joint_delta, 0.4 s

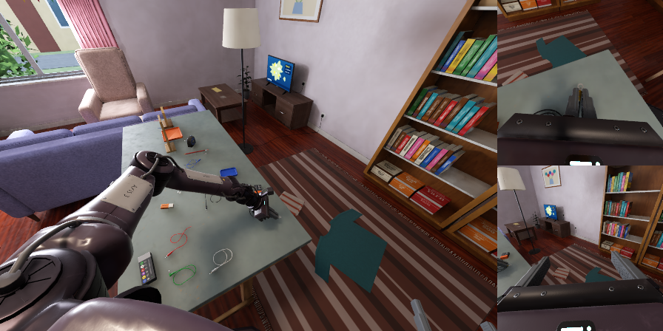R joints -54 -7 38 137 -34 8 -163, 358 -333 1074, 98 8 -16, 9 -99 6, 110. L joints 72 35 -119 70 -9 19 -113, 583 102 856, 26 -63 -73, -92 -39 0, 5. Torso joints 844. Base. Head 24 42. Camera 131 34 1562, 68 30 -67, 41 -91 0

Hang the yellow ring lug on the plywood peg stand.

R501500499498500500498500 L614634504699448433546495 T501 B500500500
